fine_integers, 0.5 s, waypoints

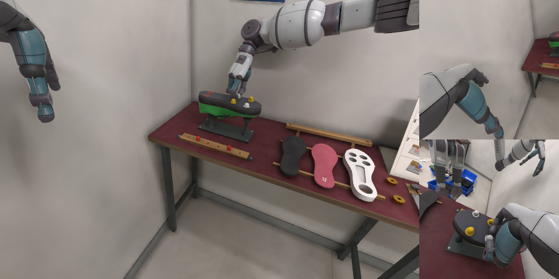R 708 -318 159, 1 1 -100, -41 91 0, 7, tips 24 38 133, 26 78 135, 9 54 93. L 537 269 336, 0 0 -100, -100 0 0, 119, tips 21 13 152, 30 -130 154, 6 -130 154. Base. Camera 86 195 497, 69 -43 -58, -50 -86 4
70815,-31849,15933,-6501,30651,105,718,2377,3833,13320,2622,7759,13533,852,5424,9274,53723,26913,33591,-22212,22197,31,11900,2135,1349,15194,2995,-12957,15361,581,-13008,15449,0,0,0

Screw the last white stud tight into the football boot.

70568,-31763,15841,-20733,23624,-61,482,2439,3800,13341,2636,7126,13545,849,5441,9222,53714,26953,33580,-22219,22211,4,11900,2134,1348,15194,2996,-12956,15361,581,-13007,15449,12,13,-3
